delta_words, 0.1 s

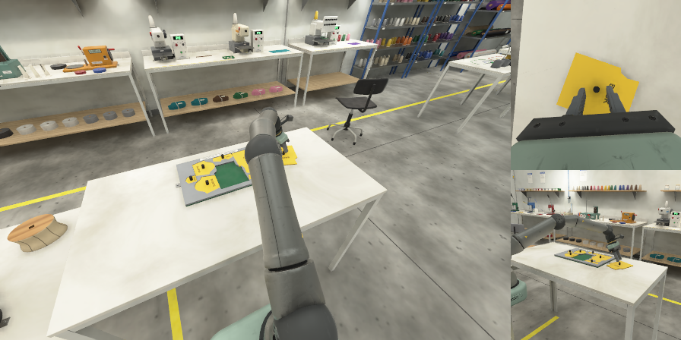R 141 583 824, 38 90 23, 53 0 -85, 39. Base. Camera 631, 0 66 75, 100 0 0

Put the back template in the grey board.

R right 4 down 14 away 3
